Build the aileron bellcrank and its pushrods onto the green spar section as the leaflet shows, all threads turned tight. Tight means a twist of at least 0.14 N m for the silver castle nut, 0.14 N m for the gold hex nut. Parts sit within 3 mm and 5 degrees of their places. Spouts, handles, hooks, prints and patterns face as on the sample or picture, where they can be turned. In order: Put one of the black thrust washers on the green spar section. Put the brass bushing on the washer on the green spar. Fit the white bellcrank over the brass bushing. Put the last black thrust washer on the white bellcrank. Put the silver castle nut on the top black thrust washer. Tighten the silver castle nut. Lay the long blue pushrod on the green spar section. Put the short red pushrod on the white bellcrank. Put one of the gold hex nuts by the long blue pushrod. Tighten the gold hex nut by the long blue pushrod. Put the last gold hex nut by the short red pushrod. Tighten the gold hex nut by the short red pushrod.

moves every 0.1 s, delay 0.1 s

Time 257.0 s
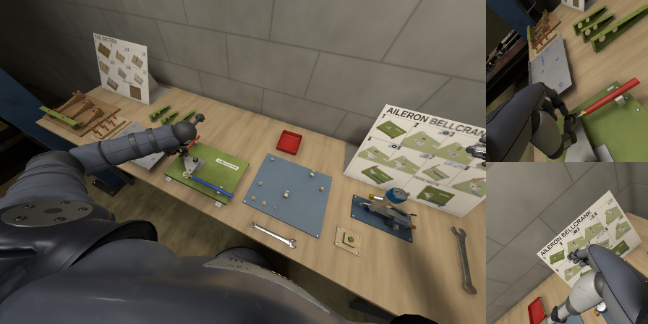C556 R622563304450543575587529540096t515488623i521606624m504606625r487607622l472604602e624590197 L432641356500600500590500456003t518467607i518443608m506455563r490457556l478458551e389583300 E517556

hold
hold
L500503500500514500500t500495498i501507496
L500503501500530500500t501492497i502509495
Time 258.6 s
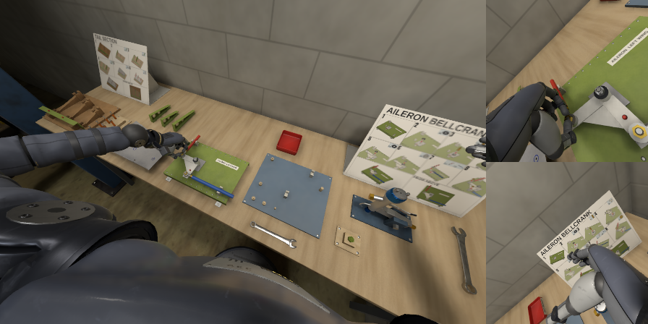C556 R622563304450543575587529540096t515488623i521606624m504606625r487607622l472604602e624590198 L433641358499600500438499422002t518466606i519443607m506455563r490457556l478458551e372558285 E517556

L500502500500528500500
L500502500500528500500
L500502500500529499500
L501502500500538499500e511516517
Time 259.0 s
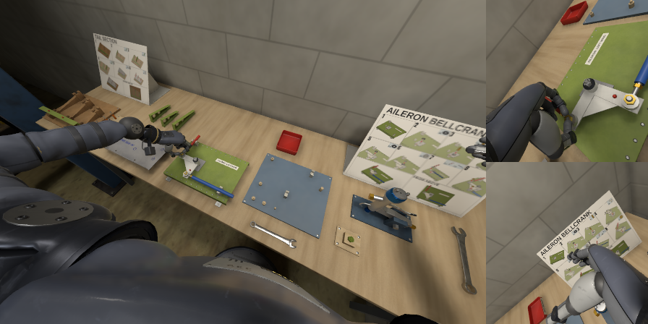C556 R622563304450543575587529540096t515488623i521606624m504606625r487607622l472604602e624590198 L433641358499600500412499453002t518466606i519443607m506455563r490457556l478458551e374562288 E517556

L501502499500549500500
L501502499500555500500
L501502499499556500500
L501502499499556500500
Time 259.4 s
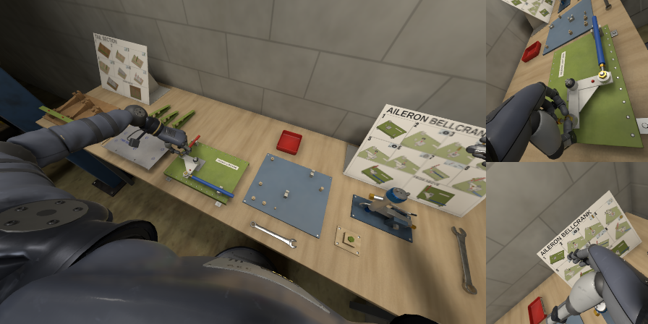C556 R622563304450543575587529540096t515488623i521606624m504606625r487607622l472604602e624590198 L434641357500600500402500522002t518466606i519443607m506455563r490457556l478458551e383571299 E517556

L501502498500556500500e533512534
L500502498500556500500
L500502498499555501500
L500502499499548501500
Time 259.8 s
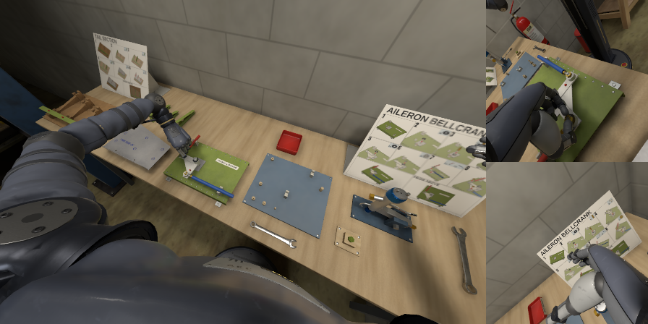C556 R622563304450543575587529540096t515488623i521606624m504606625r487607622l472604602e624590198 L434641357500600501449500586002t518466606i519443607m506455563r490457556l478458551e396575312 E517556

L500502499499539500500t501493497i501508496
L500501499500523500500t500498499i500503499
L500501500500509500500t500501500i500499500
Lt500502500i500498500
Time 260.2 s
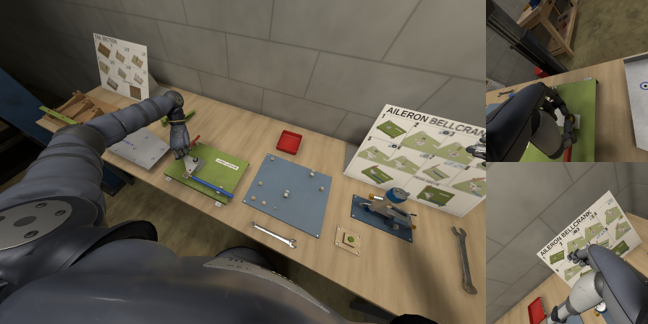C556 R622563304450543575587529540096t515488623i521606624m504606625r487607622l472604602e624590198 L434641356500600501493499600003t518466606i519443607m506455563r490457556l478458551e400576315 E517556

Lt500504501i500496500
Lt500504500i500496500
Lt499502500i499496500m500501503r500501502l500501502
Li499497500m500502507r501503504
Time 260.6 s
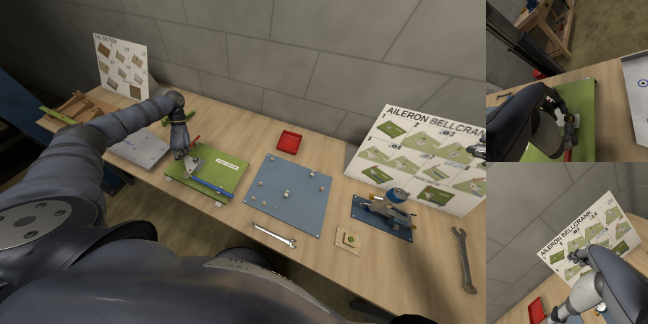C556 R622563304450543575587529540096t515488623i521606624m504606625r487607622l472604602e624590197 L434642356500600500493500600009t518470607i519439607m506455563r490457556l478458551e401576315 E517556

L500500499500498500500m500501508r500502506l501502505
L500500500500487500500m500501507r500501504l501503504
L500500501500474500500m500500505r500500502l501502505
L499500501500460500500r500500502l500501504e483497487
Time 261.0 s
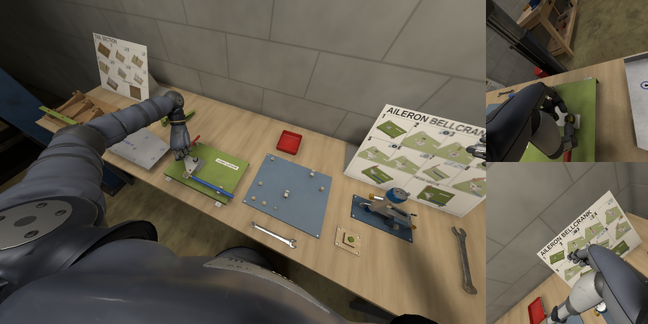C556 R622563304450543575587529540096t515488623i521606624m504606625r487607622l472604602e624590197 L434642356500600500480500598009t517471606i518436607m506457571r490460562l478461556e399576314 E517556

L499500501500450500500r500500502
L499500500500446500500r500500502
L499500500500445499500m500500501r500500502l501500501
L499499501501445499500r500500502e466483467
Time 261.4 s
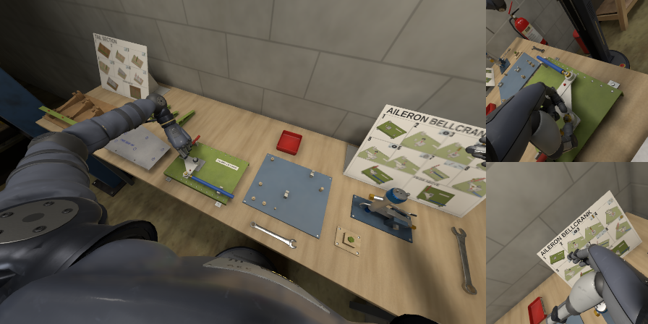C556 R622563304450543575587529540096t515488623i521606624m504606625r487607622l472604602e624590197 L434642357499600500420500560009t517471606i518436607m506457573r490460564l478461559e387574303 E517556

L499499501501445500500
L499499501500445500500
L499500500500446499500
L500500500501455499500
